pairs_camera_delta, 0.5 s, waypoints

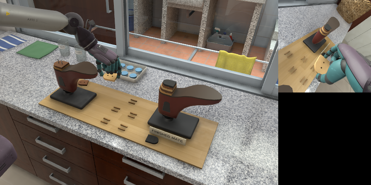R -116 -73 976, 2 79 61, 98 12 -18, 35, tips 15 13 125, 15 81 126, 6 43 69, -10 41 61, -22 40 55. Base. Camera 785, 0 -79 -61

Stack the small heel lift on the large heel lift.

position x=-192 y=-77 z=+79 rotation rx=-0.2 ry=+5.9 rz=+4.8 grip=-15 thumb thumb_x=+0 thumb_y=+5 thumb_z=+0 index index_x=+1 index_y=-5 index_z=+0 middle middle_x=+0 middle_y=+0 middle_z=+0 ring ring_x=+0 ring_y=+0 ring_z=+0 little little_x=+0 little_y=+0 little_z=+0 | base forward=+0 left=+0 turn_left=+0.0
